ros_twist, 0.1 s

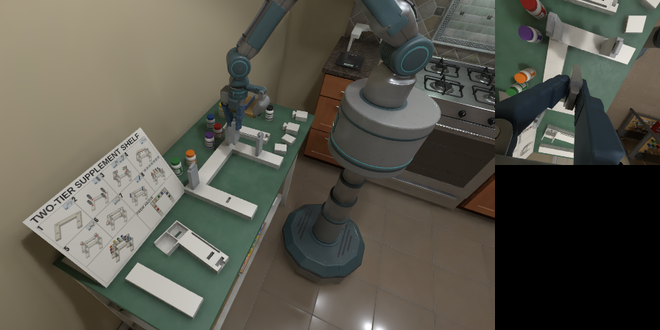R 493 305 220, 0 0 -100, -100 -4 0, 15. Base. Camera 115 1016 844, 29 -63 -72, -89 -45 4

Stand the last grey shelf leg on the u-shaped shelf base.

twist: {linear: {x: -0.090, y: 0.212, z: -0.051}, angular: {x: 0.00, y: 0.00, z: 0.00}}
gripper: {position: 0.000}
cmd_vel: {linear: {x: 0.000, y: 0.000}, angular: {z: 0.00}}
